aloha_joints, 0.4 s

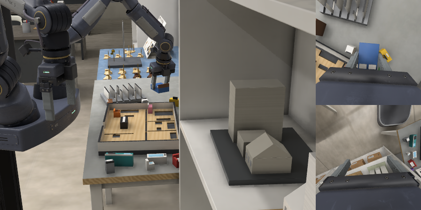R joints -4 9 -31 91 -14 72 -23, 386 -430 338, 0 0 -100, 0 100 0, 110. L joints 25 39 -14 88 -35 49 -59, 400 523 114, -20 23 -95, 75 66 1, 55. Torso joints 590. Base. Camera 888 -1392 709, -24 91 -33, 97 25 -2
[0.434, 0.683, -0.238, 1.535, -0.605, 0.860, -1.032, 0.50, -0.075, 0.152, -0.549, 1.596, -0.245, 1.265, -0.406, 1.00, 0.590, 0.000, 0.000, 0.000]

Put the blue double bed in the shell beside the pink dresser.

[0.316, 0.749, -0.278, 1.447, -0.410, 1.041, -0.584, 0.41, -0.075, 0.151, -0.549, 1.597, -0.245, 1.265, -0.407, 1.00, 0.590, 0.000, 0.000, 0.000]
